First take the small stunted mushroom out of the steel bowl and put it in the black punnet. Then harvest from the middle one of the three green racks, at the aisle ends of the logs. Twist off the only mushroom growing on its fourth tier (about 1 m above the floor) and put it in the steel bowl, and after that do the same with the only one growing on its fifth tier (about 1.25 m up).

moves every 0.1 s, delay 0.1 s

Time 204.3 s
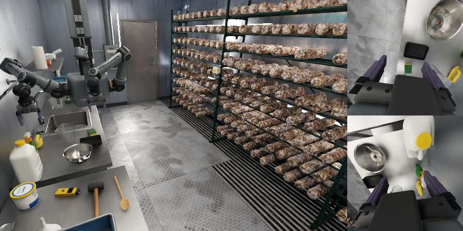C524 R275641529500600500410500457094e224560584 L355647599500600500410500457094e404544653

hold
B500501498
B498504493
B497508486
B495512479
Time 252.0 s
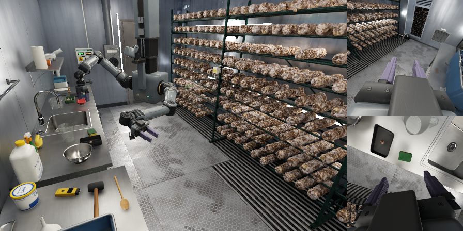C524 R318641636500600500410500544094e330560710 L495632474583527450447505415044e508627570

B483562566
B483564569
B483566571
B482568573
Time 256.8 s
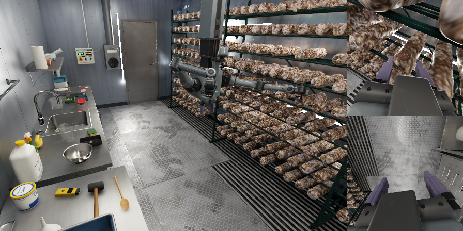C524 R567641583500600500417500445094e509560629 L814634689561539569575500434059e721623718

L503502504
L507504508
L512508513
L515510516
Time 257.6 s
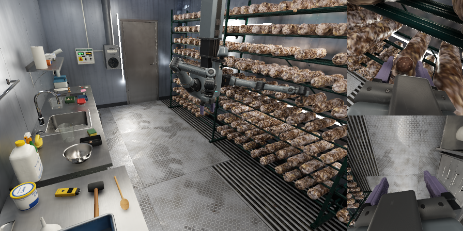C524 R567641583500600500417500444094e509560629 L823640699561539569575500434059e722625721

L502502502
L500501500500500501500
L500500500
hold
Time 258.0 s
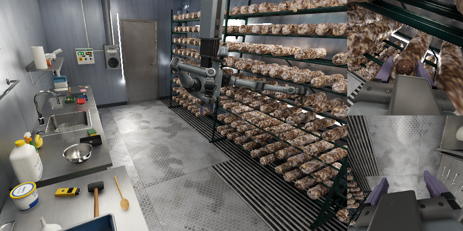C524 R567641583500600500417500445094e509560629 L824640699561539569575500434059e722625721

hold
hold
L500500500500500500497
hold
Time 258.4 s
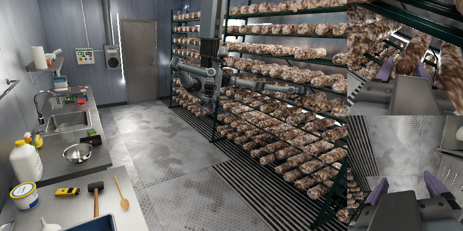C524 R567641583500600500417500445094e509560629 L824640700561539569575500434059e722625721

hold
hold
L500500500500500500497
hold
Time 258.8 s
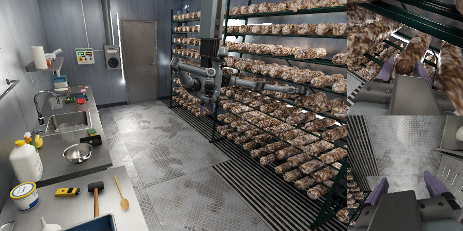C524 R567641583500600500417500444094e509560629 L824640700561539569575500434053e722625721

L500500500500500500497
hold
L500500500500500500497
hold
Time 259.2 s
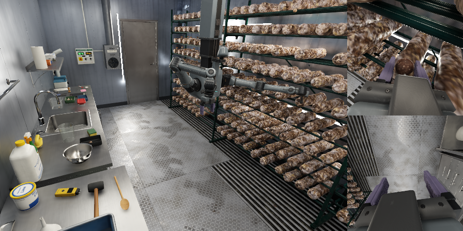C524 R567641583500600500417500444094e509560629 L824640700561539569575500434047e722625721

L500500500500500500497
hold
L500500500500500500497
hold
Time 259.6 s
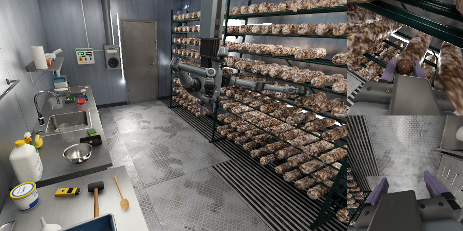C524 R567641583500600500417500444094e509560629 L824640700561539569575500434042e722625721

L500500500500500500497
hold
hold
hold
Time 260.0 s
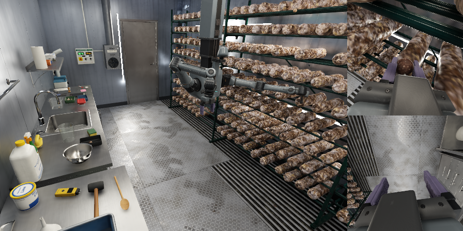C524 R567641583500600500417500445094e509560629 L824640700561539569575500434040e722625721

L501500500500503500500
L501500499500508500497
L501500499500511500508
L501500499500513500500
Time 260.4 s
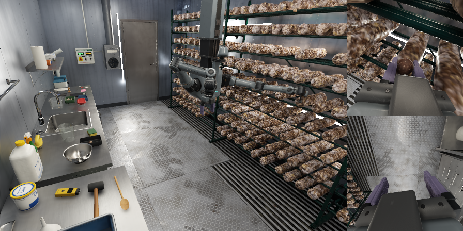C524 R567641583500600500417500444094e509560629 L824640699567539562568500427039e725629730

L502501498500515500500
L502501498501516500508
L501501498500517500500
L501501498500518500500
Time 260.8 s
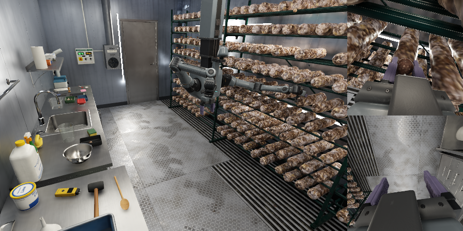C524 R567641583500600500417500444094e509560629 L825640699580539545548501413040e726635745

L501501498500519500500
L501501498500518500500
L501500498500517500500
L501500498500515500500
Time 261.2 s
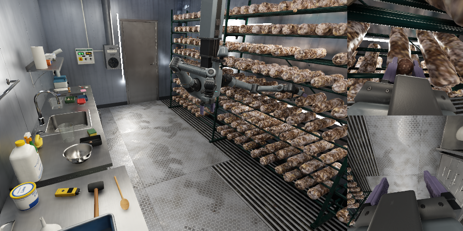C524 R567641583500600500417500445094e509560629 L825640698590539521523501403039e724643756

L501500498500514500500e495512515
L501500498500512500500
L500498499500509500500
L500496499
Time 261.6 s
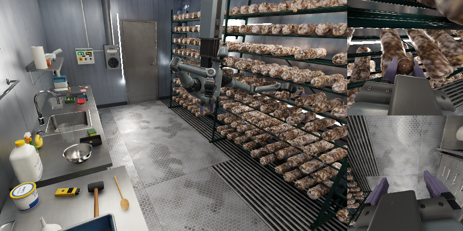C524 R567641583500600500417500445094e509560629 L825640697592539505505501400039e722648762

L500495500
L500494500
L500495500
hold
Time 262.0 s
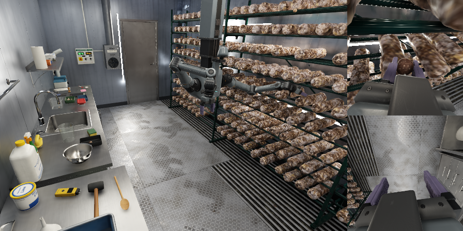C524 R567641583500600500417500445094e509560629 L825637697592539504504501400039e722648761

hold
hold
L496500498
L491500496
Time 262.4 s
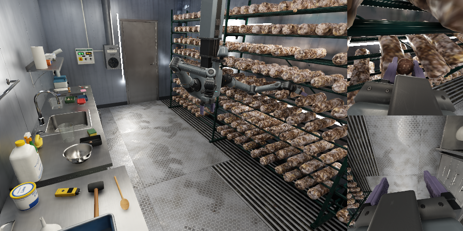C524 R567641583500600500417500444094e509560629 L825637697592539504504501400039e722648761

L484500493
L477501490
L470502486500500501500
L466506483500500502500
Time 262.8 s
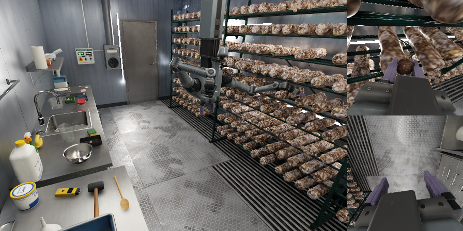C524 R567641583500600500417500445094e509560629 L815638692592540504504501400039e721651761

L466513481499499505500
L468521480499497508500
L470530479499496511500
L472537479498496514500
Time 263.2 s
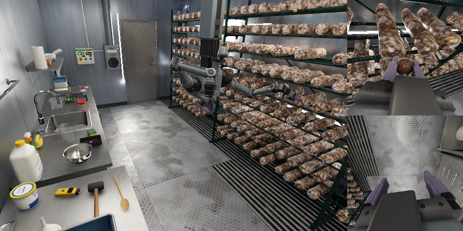C524 R567641583500600500417500445094e509560629 L800647683587550507508500400039e718657754

L473541479498496516500
L473544480498495517500
L472544480497495517500
L472544481497495517500
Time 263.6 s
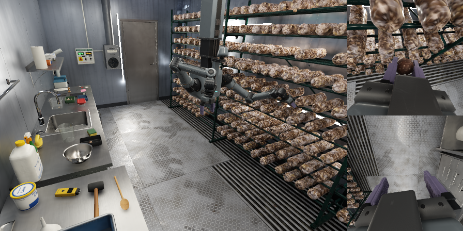C524 R567641583500600500417500445094e509560629 L788666674571570509515498401039e712667741

L472544482498495517500
L473541483498496517500
L477535486498496514500
L481529489499497511500
